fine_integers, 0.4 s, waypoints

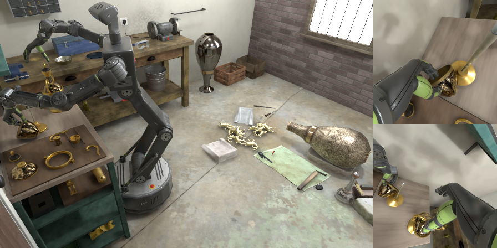R 501 -110 1207, 6 0 -100, 100 -2 6, 96, tips 15 -12 123, 21 106 124, 4 106 125, -13 107 122, -28 104 102. L 632 108 922, -36 -9 -93, -90 31 32, 28, tips 15 -25 125, 24 -68 125, 6 -68 126, -10 -40 66, -21 -39 59. Base. Camera -20 1547 1785, -19 -79 -58, -97 24 0
50117,-10979,120728,22082,21719,585,9600,1497,-1206,12306,2109,10567,12423,396,10635,12531,-1254,10672,12161,-2815,10438,10221,63190,10752,92209,16514,-22408,-2028,2797,1484,-2528,12469,2366,-6835,12520,621,-6817,12551,-955,-4049,6627,-2137,-3904,5929,0,0,0

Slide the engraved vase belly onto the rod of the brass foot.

50089,-10919,120752,22078,21712,580,9600,1492,-1200,12307,2112,10562,12425,393,10631,12533,-1256,10666,12164,-2816,10434,10224,61122,11122,90673,16406,-22479,-2071,2790,1547,-2481,12467,2364,-6841,12519,618,-6822,12547,-957,-4053,6586,-2115,-3913,5897,-4,-12,1
